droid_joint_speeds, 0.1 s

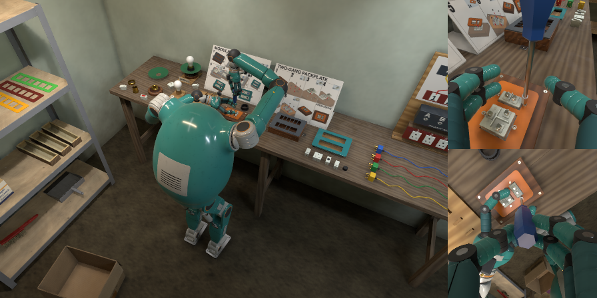R joints 114 31 -64 89 99 -102 -155, 439 39 1047, 1 -2 -100, -52 -85 1, 13, tips 0 -14 145, 12 19 146, -12 13 146. L joints 28 41 -18 125 71 -47 65, 444 46 918, 40 -85 -33, -91 -42 -2, 50, tips 0 35 145, 12 -33 147, -12 -33 147. Torso joints 445. Base. Camera -872 -680 2171, 58 35 -73, 51 -86 0

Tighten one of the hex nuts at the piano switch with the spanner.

[-0.03, 0.03, 0.00, 0.07, -0.01, 0.01, 0.03, 1.00, 0.000, 0.000, 0.000, 0.000, 0.000, 0.000, 0.000, 0.000, 0.000, 0.00, 0.00, 0.00, 0.00, 0.00, 0.00, 0.00, 0.60, 0.000, 0.000, 0.000, 0.000, 0.000, 0.000, 0.000, 0.000, 0.000, 0.000, 0.000, 0.000, 0.00]
